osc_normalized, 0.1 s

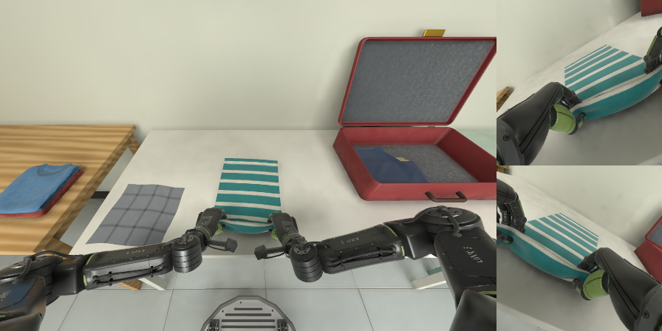R 374 -80 20, 24 20 -95, 97 0 25, 5, tips 15 41 121, 20 62 125, 4 62 125, -13 59 122, -28 59 109. L 390 91 21, 24 -20 -95, -97 1 -24, 4, tips 17 -42 121, 21 -61 125, 4 -61 124, -12 -59 121, -28 -60 109. Base. Head 0 46. Camera 101 0 625, 70 0 -72, 0 -100 0

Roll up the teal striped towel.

[-0.001, -0.001, 0.003, 0.000, 0.020, 0.001, 1.00, 0.000, 0.000, 0.000, 0.000, 0.000, 0.000, 0.000, 0.000, 0.000, -0.001, -0.006, -0.005, 0.000, 0.000, 0.000, -0.002, 0.001, 0.005, -0.001, 0.018, 0.005, 1.00, 0.000, 0.009, 0.010, 0.000, -0.008, 0.005, 0.000, 0.000, 0.000, 0.000, 0.000, 0.000, 0.000, 0.000, 0.000, 0.000, 0.000, 0.000, 0.000, 0.000]
